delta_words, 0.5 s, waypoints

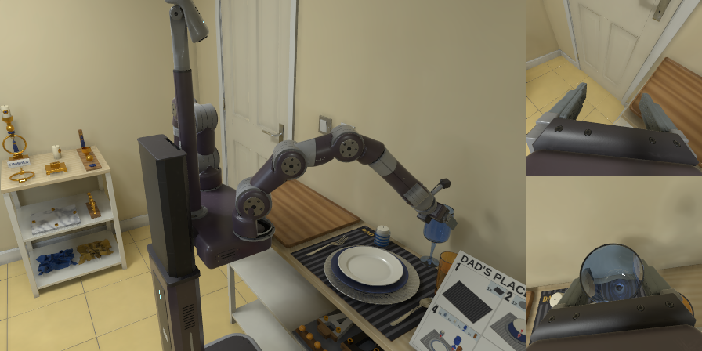R 596 650 1121, 65 64 42, 54 0 -84, 80. L -264 728 1706, 39 51 77, 90 -3 -43, 94. Base. Camera 1674, 0 40 92, 100 0 0

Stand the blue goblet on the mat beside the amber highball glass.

R right 6 down 46 near 10 cw 1 close 10 L left 1 down 1 away 1 tipaway 0
